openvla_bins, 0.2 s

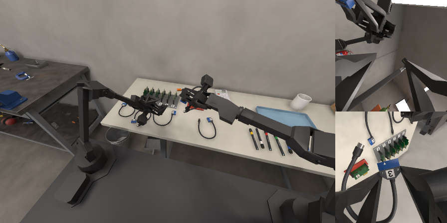R 93 -66 666, -34 -14 93, -84 -39 -37, 34. L -29 -38 622, 62 -6 -79, -69 -51 -51, 55. Camera 659, 0 -71 -71

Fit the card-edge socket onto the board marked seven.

135 121 154 139 151 120 92 99 125 117 129 123 128 214
